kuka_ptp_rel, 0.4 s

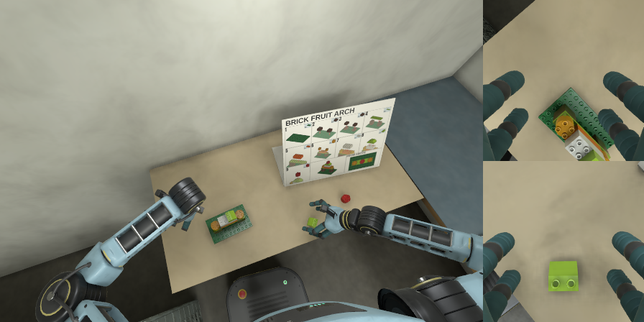R joints -19 77 -26 129 -126 31 -98, 339 -207 836, 34 47 -81, 81 -59 0, 79, tips 19 -48 131, 19 48 131, -19 48 131, -19 -48 131. L joints 65 50 -73 118 -119 102 30, 440 216 961, 14 22 -97, 84 -54 0, 63, tips 19 40 131, 19 -40 131, -19 -40 131, -19 40 131. Torso joints 746. Base. Camera 205 72 1708, 44 -8 -89, -24 -97 -3

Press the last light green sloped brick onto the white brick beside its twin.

R: PTP_REL {A1 -0.01, A2 0.03, A3 0.01, A4 0.05, A5 -0.05, A6 0.01, A7 0.08}
L: PTP_REL {A1 1.83, A2 8.43, A3 -0.45, A4 2.50, A5 -3.91, A6 -7.22, A7 -20.19}
L: GRIP(63.8)
